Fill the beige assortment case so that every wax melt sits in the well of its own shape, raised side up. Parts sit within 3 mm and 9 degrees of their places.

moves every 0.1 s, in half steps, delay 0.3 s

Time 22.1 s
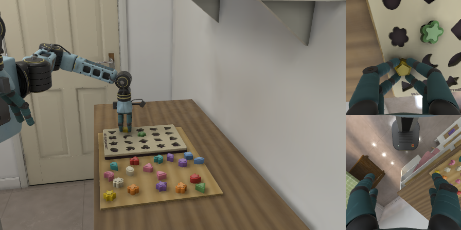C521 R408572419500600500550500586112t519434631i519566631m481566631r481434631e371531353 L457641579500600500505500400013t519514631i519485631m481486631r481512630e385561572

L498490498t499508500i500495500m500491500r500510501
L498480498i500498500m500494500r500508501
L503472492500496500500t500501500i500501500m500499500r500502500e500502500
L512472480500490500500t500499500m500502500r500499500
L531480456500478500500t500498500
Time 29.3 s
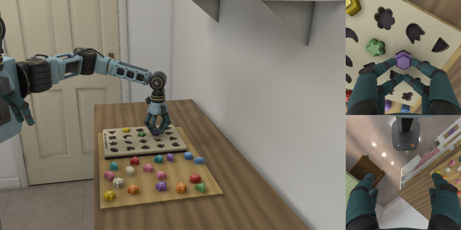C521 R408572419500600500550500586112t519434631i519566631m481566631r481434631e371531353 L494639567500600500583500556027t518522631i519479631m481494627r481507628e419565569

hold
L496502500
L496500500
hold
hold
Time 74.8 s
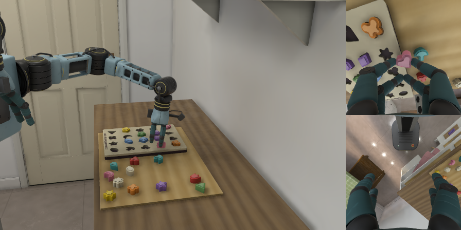C521 R408572419500600500550500586112t519434631i519566631m481566631r481434631e371530352 L494634534485599500498499400026t519521631i519479631m481494627r481508627e433563563

L535506591502472498500
L526510565502480498500
L515514539502488500500
L506514517502494500500
L501512506
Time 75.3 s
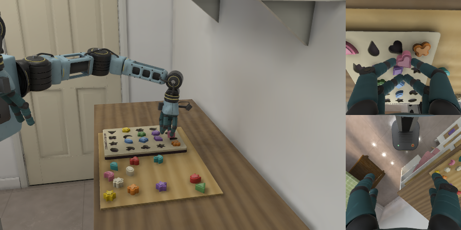C521 R408572419500600500550500586112t519434631i519566631m481566631r481434631e371530352 L503635557486599496522499402026t519521631i519479631m481494627r481508627e435563561

hold
hold
L496500498
hold
hold
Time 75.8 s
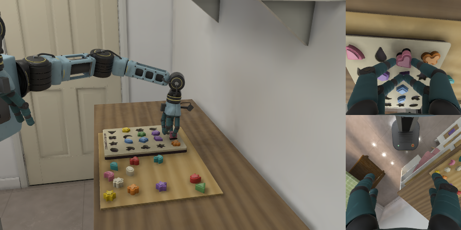C521 R408572419500600500550500586112t519434631i519566631m481566631r481434631e371530352 L505637560486599496526500403026t519521631i519479631m481494627r481508627e438564559

hold
L498500498
L500502498
L500506500
L500508500
L498510498
L498510498
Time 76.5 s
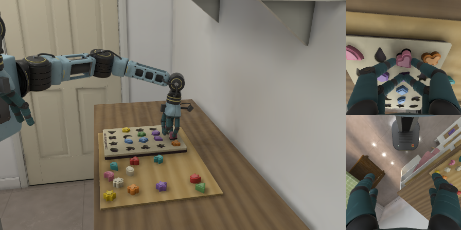C521 R408572419500600500550500586112t519434631i519566631m481566631r481434631e371530352 L505638560486599496526500403026t519521631i519479631m481494627r481508627e438564559

L496508498
hold
hold
hold
Lt500493498i500511496m500501499
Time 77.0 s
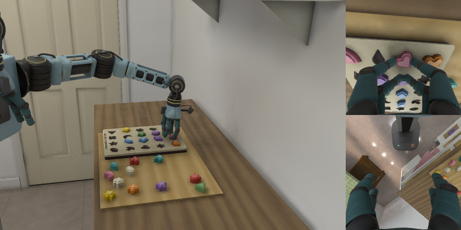C521 R408572419500600500550500586112t519434631i519566631m481566631r481434631e371530352 L505640560486599496526500403026t519521631i519479631m481494627r481508627e439565558

L498500500t500498500i500504499m500501500r500499500
Lt500501500i500499500m500499500r500501500
L498498498t500503500i500497500m500497500r500503500
L498490498t500505500i500495500m500495500r500505500
L498480498
L499474490500498500500t500502500i500498500m500492501r500508501
L501472476500496498500t500499500m500488502r500510502
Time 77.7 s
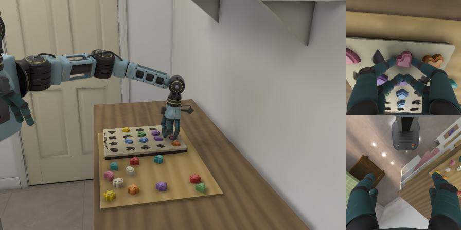C521 R408572419500600500550500586112t519434631i519566631m481566631r481434631e371530352 L505641560486599496526500403030t519523631i519477631m481493628r481509627e439565558

L508480447502492498500i500501500m500488503r500510503
L515488420502488496500r500508503
L521496393502486496500m500494502r500505502
L524500380501484494500r500503501
L525500372501482494500r500502500
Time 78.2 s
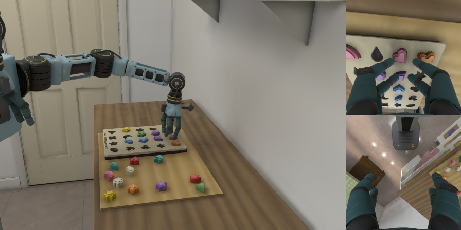C521 R408572419500600500550500586112t519434631i519566631m481566631r481434631e371530352 L506636557487599496528500404036t519525631i519474631m481481629r481519629e438564559

L525498370501482494500
L527498368503482492500
L527498368503482492500r500501500
L527500368503482494500
L527500368501482494500
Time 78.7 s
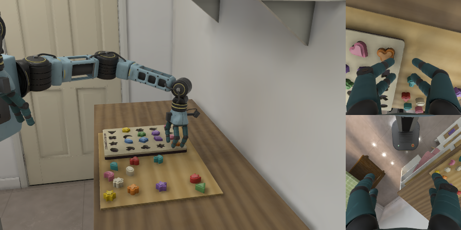C521 R408572419500600500550500586112t519434631i519566631m481566631r481434631e371530352 L512636532491600497539501408034t519525631i519475631m481476631r481524631e444565554

L527502368501482494500e548504426
L525504372501482494500
L522508383503484494500
L520510397503486494500
L513510426
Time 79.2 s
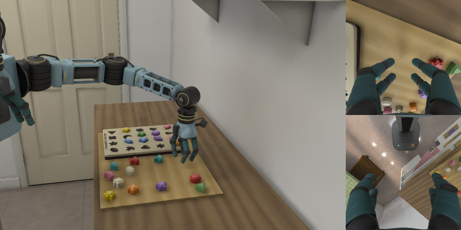C521 R408572419500600500550500586112t519434631i519566631m481566631r481434631e371530352 L519637504496600498551501414034t519525631i519475631m481476631r481525631e454567541

L507508455502494496500
L501504478
hold
hold
hold
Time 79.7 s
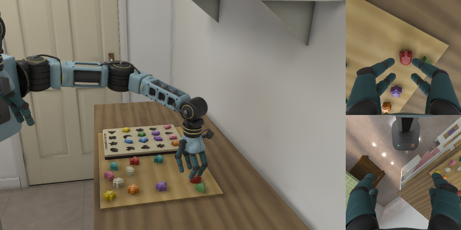C521 R408572418500600500550500586112t519434631i519566631m481566631r481434631e371530353 L523639484499600500559501419034t519525631i519475631m481476631r481525631e461569526

hold
L496512500
L496524500
L496530500
L498526500t500494500i500506500m500506500r500495500
Lt500498500i500502500m500502500r500499500
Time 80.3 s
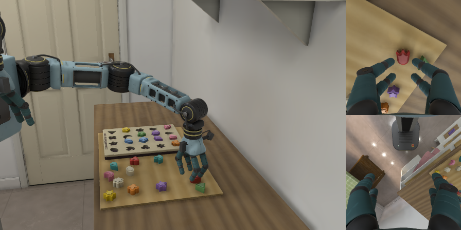C521 R408572419500600500550500586112t519434631i519566631m481566631r481434631e371530353 L523640483500600500559500420034t519525631i519475631m481476631r481525631e461569525

Lt500496499i500508498m500508498r500493499
L496498498t500495500i500505500m500505500r500496500
hold
Lt500501501i500499501m500503501r500497501
Lt500502500i500499500m500503501r500496501
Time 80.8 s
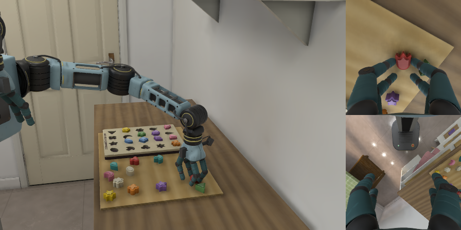C521 R408572419500600500550500586112t519434631i519566631m481566631r481434631e371530353 L523645483500600500559500420028t519522631i519478631m481479631r481522631e461571524

Lm500503500r500496500
Lt500496499i500505499m500503499r500498499
Lt500492498i500510497m500507497r500494497
Lt500491497i500513496m500509496r500493496
L496490500t500490497i500514495m500510496r500491496
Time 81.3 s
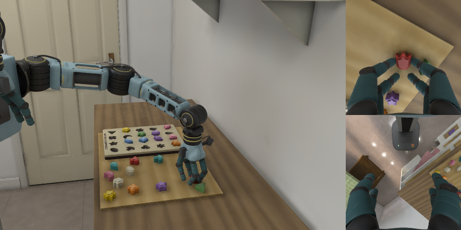C521 R408572419500600500550500586112t519434631i519566631m481566631r481434631e371530353 L523645483500600500559500420028t519522631i519478632m481485631r481516631e461571524

L496476500i500515495
L496460502
L493446509500502500500
L485446528500508500500
L476460553500514500500
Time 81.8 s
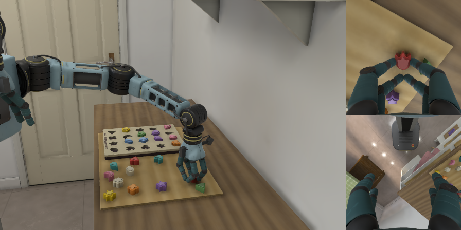C521 R408572419500600500550500586112t519434631i519566631m481566631r481434631e371530353 L523644483500600500559500420024t519519631i519479631m481494628r481508627e461570525

L466476583500520500500
L456488606500526500500
L450494619500530502500
L446498625500530502500
L446498625500532502500
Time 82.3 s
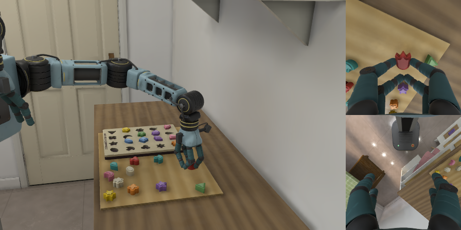C521 R408572418500600500550500586112t519434631i519566631m481566631r481434631e371530353 L520635491501600500554500416023t519519631i519479631m481494627r481508627e458567534

L447498627500532500500
L449498627500532500500
L449498627500530502500
L449498627500530502500
L449498627500532502500
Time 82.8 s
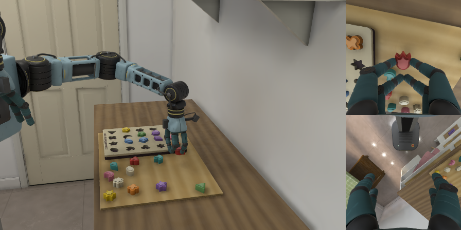C521 R408572419500600500550500586112t519434631i519566631m481566631r481434631e371530352 L510634517501600500533500406023t519519631i519479631m481494627r481508627e444565554

L448498625502532500500
L448498625502532500500e434492534
L448498625502530500500e439498529
L449498627500530500500
L449500627500532500500
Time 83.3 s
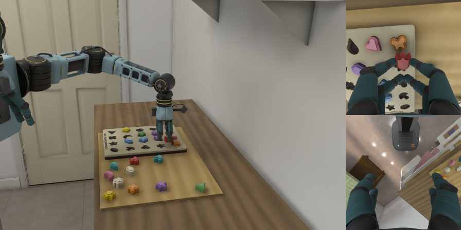C521 R408572419500600500550500586112t519434631i519566631m481566631r481434631e371530352 L499634545500600499510499401023t519519631i519479631m481494627r481508627e427562566

L451500627500532500500
L455502614502530500500
L461506597502524500500
L470512570502518500500
L481514543
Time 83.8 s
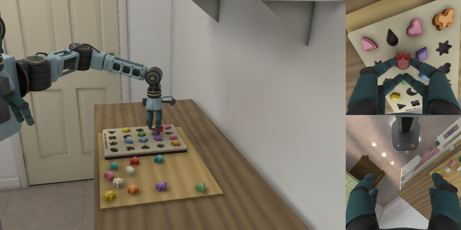C521 R408572419500600500550500586112t519434631i519566631m481566631r481434631e371530352 L489635572500600499487499401023t519519631i519479631m481494627r481508627e414560571

L490514519502506502500
L495510507
L498506500
hold
hold
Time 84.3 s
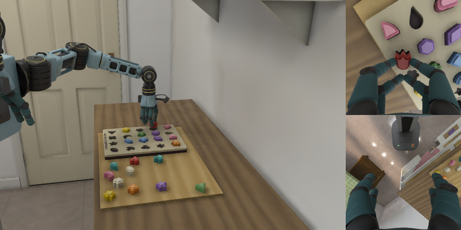C521 R408572419500600500550500586112t519434631i519566631m481566631r481434631e371530352 L484637587500600500475500403023t519519631i519479631m481494627r481508627e411560571

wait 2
L498502500
L498504498
L498508498e504512502
L498508498e504510500
L498510500
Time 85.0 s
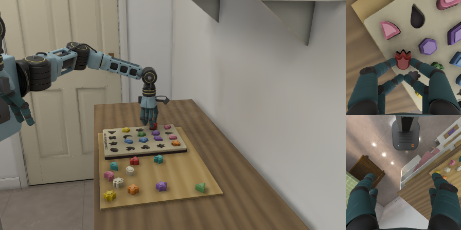C521 R408572419500600500550500586112t519434631i519566631m481566631r481434631e371530352 L484638587500600500474500403023t519519631i519479631m481494627r481508627e412560571

L498510500
hold
L498502498
hold
hold
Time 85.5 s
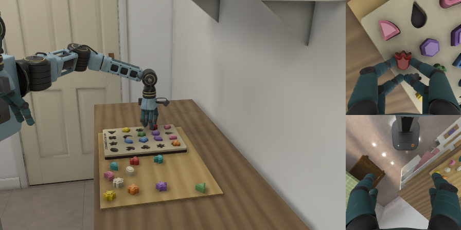C521 R408572419500600500550500586112t519434631i519566631m481566631r481434631e371530352 L484641587499600500474500403023t519519631i519479631m481494627r481508627e413561571

hold
Lt500496499i500508498m500501500r500499500
L498500500t500501500i500501500m500501500r500501500
Lt500502500i500498500m500498500r500502500
L498498498t500504500i500496500m500496500r500504500
L496490498t500504500i500495500m500495500r500505500
L498480498
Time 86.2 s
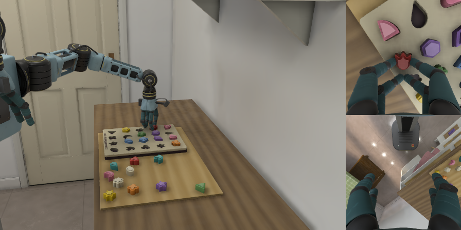C521 R408572419500600500550500586112t519434631i519566631m481566631r481434631e371530352 L484641587500600500474500403025t519520631i519479631m481494628r481509627e413561571

L501472490t500501500i500499500m500490502r500507502
L507472475500498500500i500501500m500488503r500508503
L518480446500492500500m500489503r500508503
L530490418500488500500t500495500i500506500m500498502r500501502
L542496392500484500500
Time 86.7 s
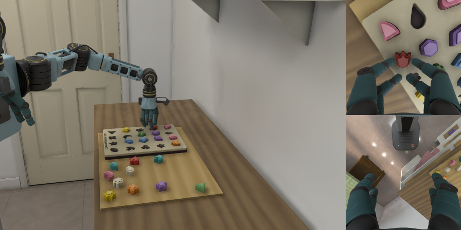C521 R408572419500600500550500586112t519434631i519566631m481566631r481434631e371530352 L484639586500600500474500403034t519525631i519475631m481489628r481514628e412561571

L548498377500482500500t500495500i500506500
L549498369500482500500t500498500i500503499m500502500
L551498367498480498500t500495499i500508498m500508498r500493498
L551498367498480498500t500498499i500504499m500503499r500498499
L551498367498480498500t500495499i500508498m500507498r500493498
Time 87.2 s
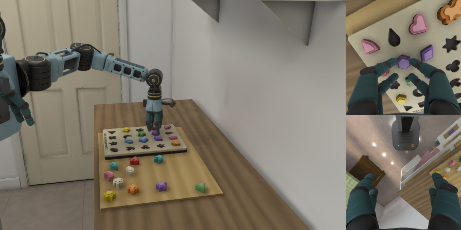C521 R408572419500600500550500586112t519434631i519566631m481566631r481434631e371530352 L491637569499600501483501401024t519520631i519480631m481482631r481518631e418560570

L551498367500480500500t500501501i500498501m500496501r500503501
L552498365500482500500
L552498365500482498500
L552498365500480498500t500501500
L551498367500480498500e578510424
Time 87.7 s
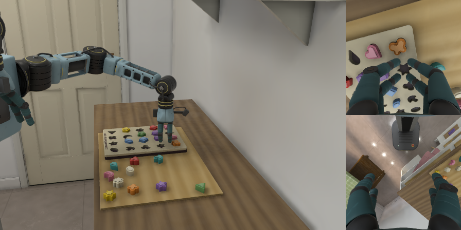C521 R408572419500600500550500586112t519434631i519566631m481566631r481434631e371530352 L503637541499600500498500400012t519515630i519487630m481487630r481513629e432563563

L551496367498480498500e576506414
L553496367500482498500e573506403
L551498367500480498500e570508393
L551500367500480498500
L551504369500480498500
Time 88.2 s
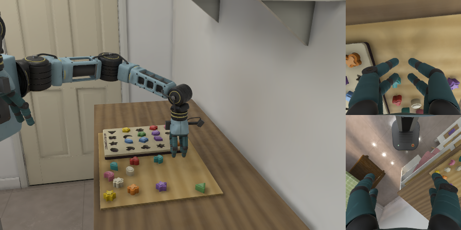C521 R408572419500600500550500586112t519434631i519566631m481566631r481434631e371530352 L515637512499600500512500401018t519517631i519483631m481483631r481517631e449566548

L546506380500484498500
L540510397500486498500
L527510426500490498500
L515510454500494498500
L506506479500496498500
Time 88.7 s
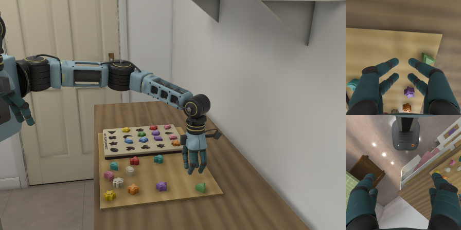C521 R408572419500600500550500586112t519434631i519566631m481566631r481434631e371530353 L526638484499600500526500403019t519518631i519483631m481483631r481517631e462568523

hold
hold
L496498500
hold
hold
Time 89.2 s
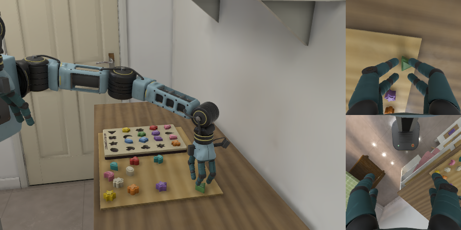C521 R408572419500600500550500586112t519434631i519566631m481566631r481434631e371530353 L531640474499600500531500405019t519518631i519483631m481483631r481517631e464570510

L496510500
L496522500
L496530500
L496526500t500495500i500505500m500505500r500496500
hold
Lt500495500i500505500m500505500r500496500
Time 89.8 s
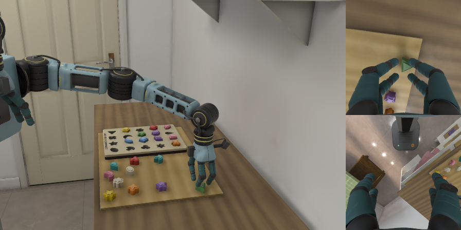C521 R408572419500600500550500586112t519434631i519566631m481566631r481434631e371530353 L531641474500600500531500405019t519518631i519483631m481483631r481517631e464571509

Lt500495500i500505500m500505500r500496500
Lt500495500i500505500m500505500r500496500
Lt500495500i500505500m500505500r500496500
Lt500499500i500501500m500501500r500496500
Lt500498499i500504498m500503498r500497499
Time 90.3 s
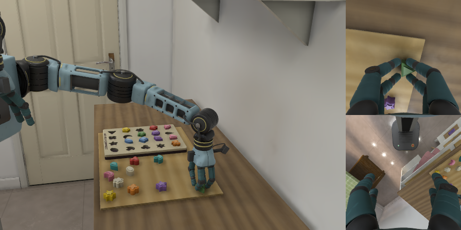C521 R408572419500600500550500586112t519434631i519566631m481566631r481434631e371530353 L531645474500600500531500405008t519512631i519488631m481488631r481513631e464572508

Lt500496497i500508496m500507496r500494497
Lt500495498m500508497
Li500506497
Lm500506498
Li500506498
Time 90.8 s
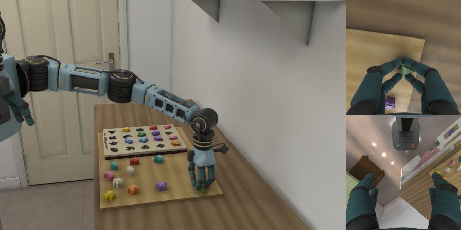C521 R408572419500600500550500586112t519434631i519566631m481566631r481434631e371530353 L531645474500600500531500405003t519509631i519491631m481490631r481511631e464572508

hold
L496494498
L496482498
L496466500
L496448500
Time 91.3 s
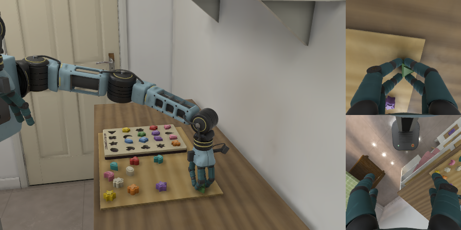C521 R408572419500600500550500586112t519434631i519566631m481566631r481434631e371530353 L531645474500600500531500405002t519508631i519491631m481491631r481511631e464572508

L496436500
L496442500
L496454498
L496472498
hold
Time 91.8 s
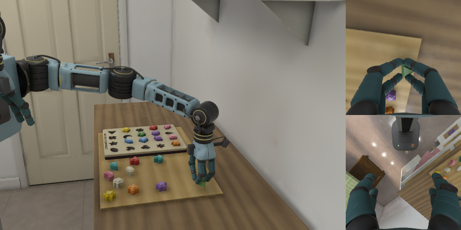C521 R408572419500600500550500586112t519434631i519566631m481566631r481434631e371530353 L531638474500600500531500405002t519508631i519491631m481491631r481511630e464569511

hold
L496498500
hold
hold
B496501500
B484504500
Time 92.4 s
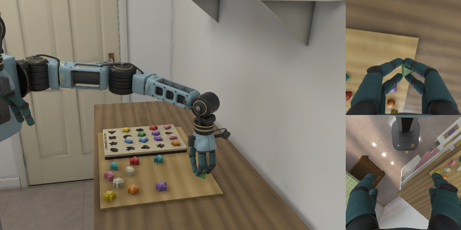C521 R408572419500600500550500586112t519434631i519566631m481566631r481434631e371530353 L531632474500600500531500405002t519508631i519491631m481491631r481511630e464567512

B469509500
B457512500
B452514500
B454513500
B464510500
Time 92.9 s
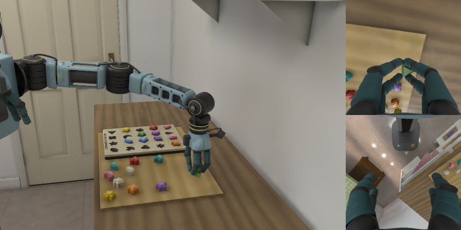C521 R402573424499600501551500586112t519434631i519566631m481566631r481434631e366530357 L525633479499600501531501405002t519508631i519491631m481491631r481511630e460567517

B480505500
hold
hold
hold
hold
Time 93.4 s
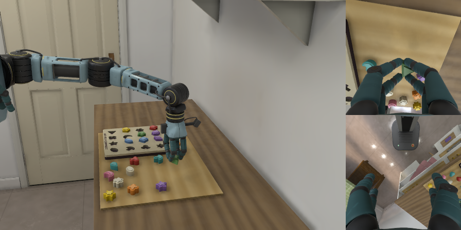C521 R386572440500600499550500586112t519434631i519566631m481566631r481434631e351530373 L510631495500600500531499405002t519508631i519491631m481491631r481511630e445567531

hold
hold
hold
hold
hold
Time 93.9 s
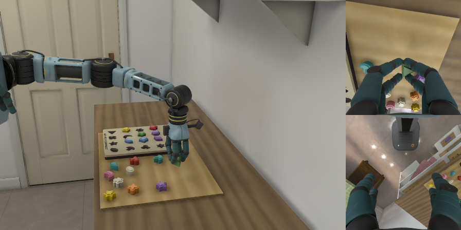C521 R388572439500600500550500586112t519434631i519566631m481566631r481434631e352530372 L511632494500600500531500405002t519508631i519491631m481491631r481511630e445567532

hold
hold
hold
hold
L494498503
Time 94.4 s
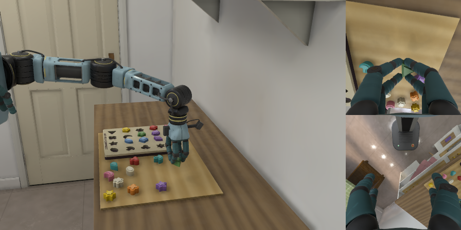C521 R388572438500600500550500586112t519434631i519566631m481566631r481434631e352530373 L511632494500600500531500405002t519508631i519491631m481491631r481511630e445567532

L484498516
L468498534500502500500
L447498561500504500500
L429498583500506500500
L415498599500506500500
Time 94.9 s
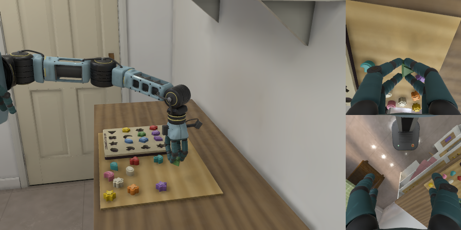C521 R388572438500600500550500586112t519434631i519566631m481566631r481434631e352530373 L510632495500600500531500405002t519508631i519491631m481491631r481511630e445567533

L410498605498506500500
L408498608498506502500
L406496608500506502500
L406498608500506502500
L406498610500506502500
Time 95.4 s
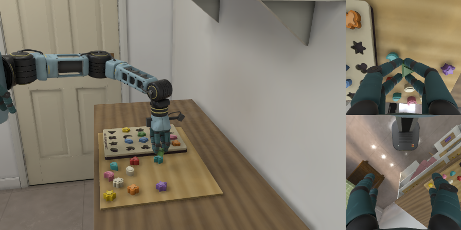C521 R388572439500600500550500586112t519434631i519566631m481566631r481434631e352530373 L495632514501600500527499404002t519508631i519491631m481491631r481511630e436565558

L406498610500508502500
L408498610500508502500
L408498610e389490564
L408498610502506502500e387492552
L408498610500506502500e380494542
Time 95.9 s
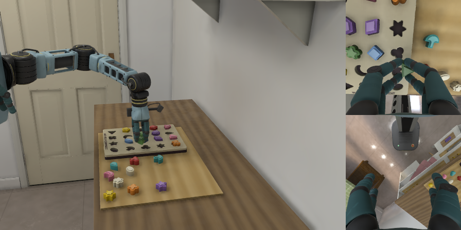C521 R388572439500600500550500586112t519434631i519566631m481566631r481434631e352530372 L476632537501600499523499403001t519508631i519491631m481491631r481511630e416563580

L408500610500508502500e381490530
L408502610500508502500e378488523
L410504605e385488512
L420508592500506502500e404486503
L434516574e427492499
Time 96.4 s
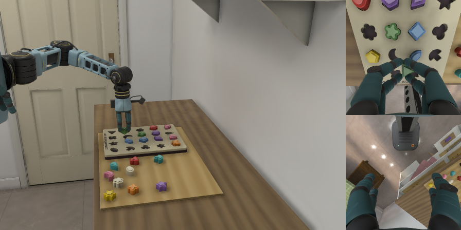C521 R388572439500600500550500586112t519434631i519566631m481566631r481434631e352530372 L457632561501600499518499402001t519508631i519491631m481491631r481511630e391561592

L458522549
L477526527
L489524511
L494518503
hold
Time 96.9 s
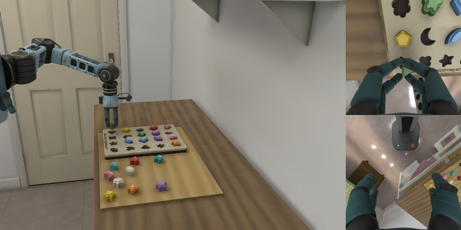C521 R388572439500600500550500586112t519434631i519566631m481566631r481434631e352530372 L443635577500600499515499401001t519508631i519491631m481491631r481511630e371559593

hold
L498500498
hold
hold
hold
L496500500502502500500
